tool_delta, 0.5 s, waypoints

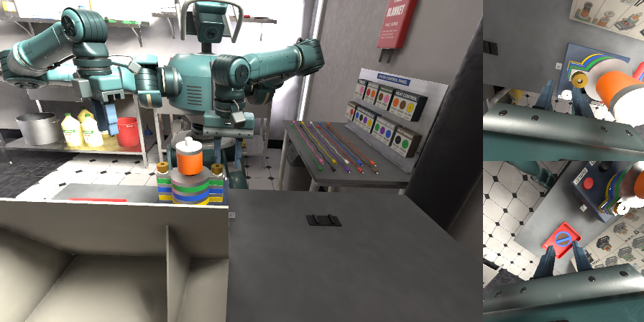R -311 193 529, 0 100 0, 84 0 -55, 34. L -22 259 505, -1 100 0, -100 -1 -1, 35. Base. Camera 1253, 2 45 89, 100 -5 0

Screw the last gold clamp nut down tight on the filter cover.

R500501500500500500500 L537487501501500498499 B501500500
